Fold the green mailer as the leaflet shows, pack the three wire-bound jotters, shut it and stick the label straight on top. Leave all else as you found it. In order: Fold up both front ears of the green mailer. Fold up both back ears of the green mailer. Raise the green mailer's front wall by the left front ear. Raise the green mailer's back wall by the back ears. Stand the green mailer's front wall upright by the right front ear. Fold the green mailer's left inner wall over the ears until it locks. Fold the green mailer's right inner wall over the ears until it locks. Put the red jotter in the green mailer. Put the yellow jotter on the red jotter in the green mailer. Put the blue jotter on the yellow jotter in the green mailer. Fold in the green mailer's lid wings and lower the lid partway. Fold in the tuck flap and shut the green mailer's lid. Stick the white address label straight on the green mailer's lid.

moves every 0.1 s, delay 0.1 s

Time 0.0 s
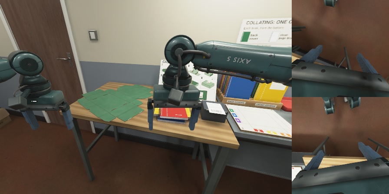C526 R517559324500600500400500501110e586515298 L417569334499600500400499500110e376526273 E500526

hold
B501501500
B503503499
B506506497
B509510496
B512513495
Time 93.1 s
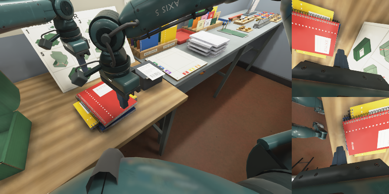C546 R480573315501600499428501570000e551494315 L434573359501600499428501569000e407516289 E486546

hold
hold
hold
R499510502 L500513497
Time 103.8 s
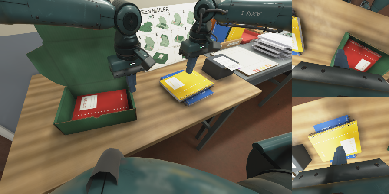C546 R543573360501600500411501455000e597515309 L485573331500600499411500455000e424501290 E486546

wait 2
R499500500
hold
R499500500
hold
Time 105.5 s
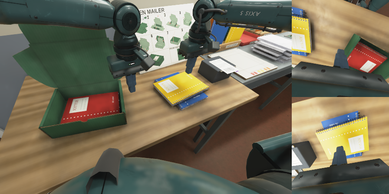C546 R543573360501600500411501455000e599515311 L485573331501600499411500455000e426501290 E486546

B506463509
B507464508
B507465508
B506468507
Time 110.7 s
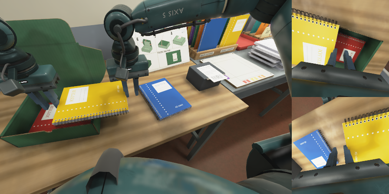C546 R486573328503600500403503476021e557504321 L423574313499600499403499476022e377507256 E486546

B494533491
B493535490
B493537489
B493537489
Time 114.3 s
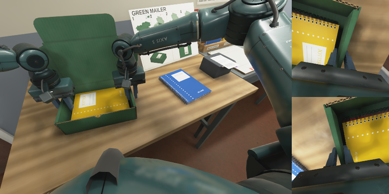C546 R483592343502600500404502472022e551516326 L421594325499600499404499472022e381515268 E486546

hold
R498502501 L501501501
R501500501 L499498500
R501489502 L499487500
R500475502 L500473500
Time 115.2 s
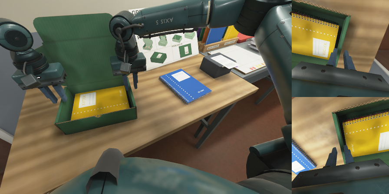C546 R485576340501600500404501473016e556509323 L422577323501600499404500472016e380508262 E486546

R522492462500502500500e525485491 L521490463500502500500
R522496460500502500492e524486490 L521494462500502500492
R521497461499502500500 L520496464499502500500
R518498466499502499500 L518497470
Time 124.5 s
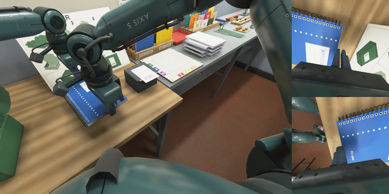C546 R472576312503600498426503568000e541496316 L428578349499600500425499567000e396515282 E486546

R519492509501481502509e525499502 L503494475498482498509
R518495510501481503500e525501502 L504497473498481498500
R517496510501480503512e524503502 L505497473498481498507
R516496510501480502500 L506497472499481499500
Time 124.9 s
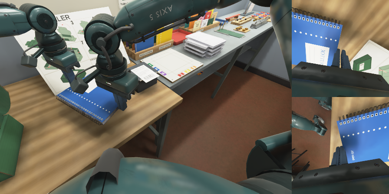C546 R482575315503600499411503545009e551497317 L427576340499600500410499544009e390512276 E486546

R514495512501480502507 L509498471499481498506
R513495512500481503500 L510497470499481498500e490491485
R511496512500481503506 L512497470499481498507e492490485
R510496512501480503500 L513497470499481498500e492491485
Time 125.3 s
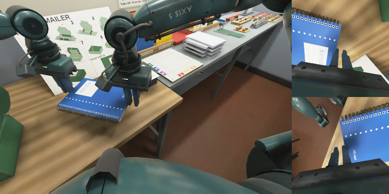C546 R489574319503600499402504519015e560500318 L428575329498600500402498518015e385509269 E486546

R508496512501480503507 L514497470499481497506
R506496512500480503500 L514496470499481498500
R504496512500480503505 L516497470499481498506
R504496511500482503500 L516497473500482498500
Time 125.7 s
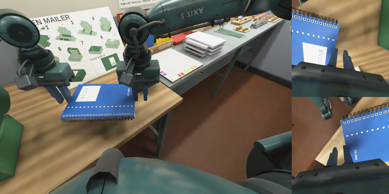C546 R495573324503600499400503491020e566503319 L432575316498600499401498490021e382506263 E486546

R502496509500484503500 L516497476500484498500
R499497505500490502500 L512497486500491498500
L507498495500497498500
R495498499500499502500
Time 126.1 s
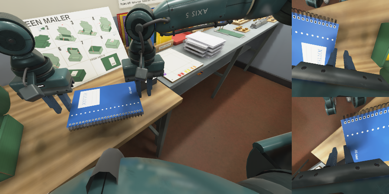C546 R496573327503600499403503477021e568504319 L435574310498600499403498475022e381505261 E486546

hold
L505498501
B500501500
B499502501
B498504502
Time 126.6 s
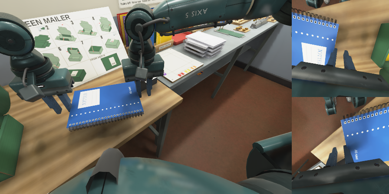C546 R496573327503600499403503476021e568504319 L435575310499600499403498475022e381505261 E486546

B498505503
B498507503
B497508503
B496509503
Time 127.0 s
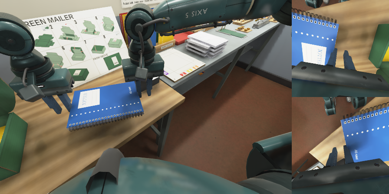C546 R496573327503600499403503476021e568504319 L435575310499600499403498475022e381505261 E486546

R496498498 B496509504
B496509504
B496510505
B496510504
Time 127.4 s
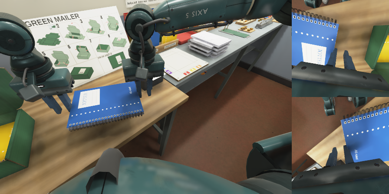C546 R496573327503600499403503476021e568505319 L435575310499600499403498475022e381505261 E486546

B496509504
B497509504
B497508504
B497507503
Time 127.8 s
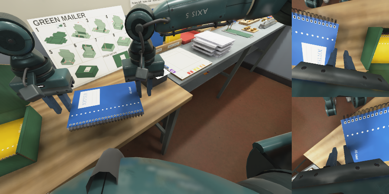C546 R497573327503600499403503476021e568505319 L435575310499600499403498475022e381505261 E486546

B498505502
B499504502
hold
B499501501
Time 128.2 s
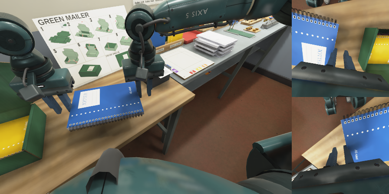C546 R497573327503600499403503476021e568505319 L435575310499600499403498475022e381505261 E486546

B498503501
B497507503
B495512505
B493516507
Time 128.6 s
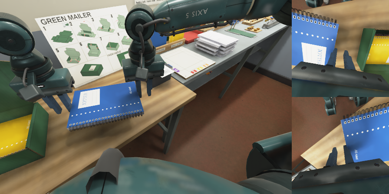C546 R496573327503600499403503476021e568505319 L435575310499600499403498475022e381505261 E486546

B492521509
B490525511
B489528512
B487531514
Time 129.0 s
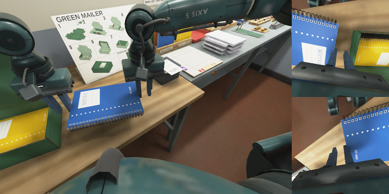C546 R497573327503600499403503476021e568505319 L435575310499600499403498475022e381505261 E486546

B486534515
B485537516
B484538517
B483539517
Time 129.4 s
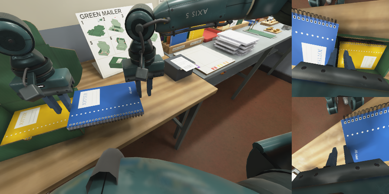C546 R497573327503600499403503476021e568505319 L435575310499600499403498475022e381505261 E486546

B483539517
B484539517
B485537517
B485536516
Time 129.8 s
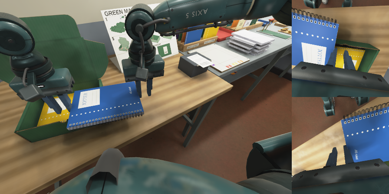C546 R497573327503600499403503476021e568505319 L435575310499600499403498475022e381505261 E486546

B486534515
B487532514
B488529513
B489525511
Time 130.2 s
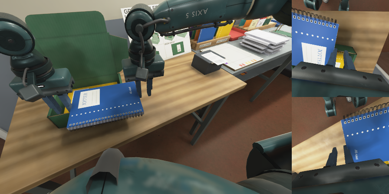C546 R497573327503600499403503476021e568505319 L435575310499600499403499475022e381505261 E486546

B491521509
B493517508
B495513506
B497508504
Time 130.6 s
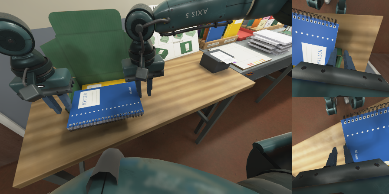C546 R497573327503600499403503476021e568505319 L435575310499600499403499475022e381505261 E486546

hold
hold
hold
hold
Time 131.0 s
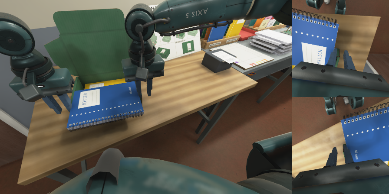C546 R496573327503600499403503476021e568505319 L435575310499600499403498475022e381505261 E486546

hold
R491500513 L500499515
R487502527 L496500529501500498500
R485505536500499502500 L494501538
R485505536 L494500538
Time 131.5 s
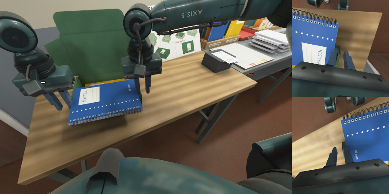C546 R494574334503600499403503476021e564507321 L433575317499600499403499475022e383507265 E486546

R485504537 L494500538501500498500e512504518
R485504537500499502500 L493501538501499498500e513504518
R486505535 L494502537e513506518
R487507529 L495502532e512507517
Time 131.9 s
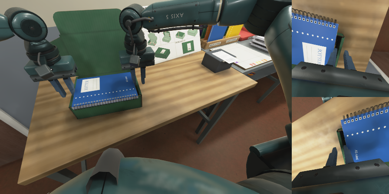C546 R490576350503600499403502475022e557512324 L428576332499600498404499474022e388509272 E486546

R491510518 L499505521
R495512507 L503507510
R501509502 L509505504
R504504501 L512502503
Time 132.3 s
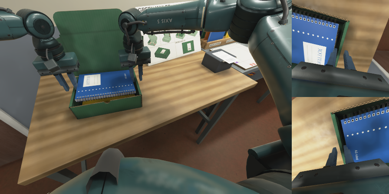C546 R489581357503600499403502475022e554516325 L427579339499600498404499474022e390511276 E486546

R503503500 L511506503
R500506499 L507511502
R496509498 L504517502
R495511499 L503519502
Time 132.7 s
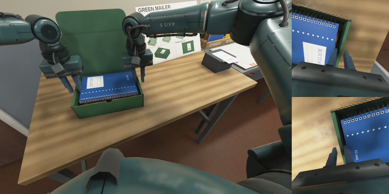C546 R490584357502600499403502475022e556517326 L429583339499600499404499474022e391513277 E486546

R494511501 L502517504
R494509503 L502512506
R494507502 L503508506
R495505501 L503506504e503501503
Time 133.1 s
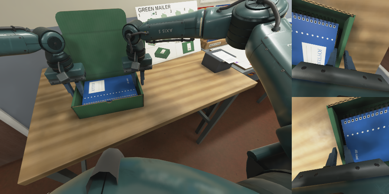C546 R490588359503600499403502475022e554520326 L428590340499600499404499474022e391517279 E486546

hold
R496501499
hold
hold
R499500500e501497499 L501501501
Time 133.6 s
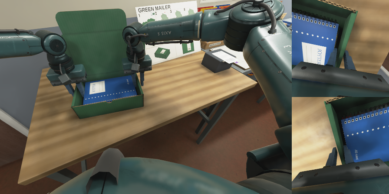C546 R490589359502600499403502475022e554520327 L428591341500600499404499474022e391516279 E486546

R502498501 L498498500
R502487501 L497487500
R501474501 L498474500
R501463500 L500464500
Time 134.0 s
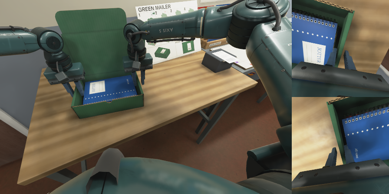C546 R490584359501600499403501475024e555517326 L427586341501600499403500474024e390514277 E486546

R500465500 L500465500
R500477501 L500477500e503487497
R500492500 L500492500e502493499
hold
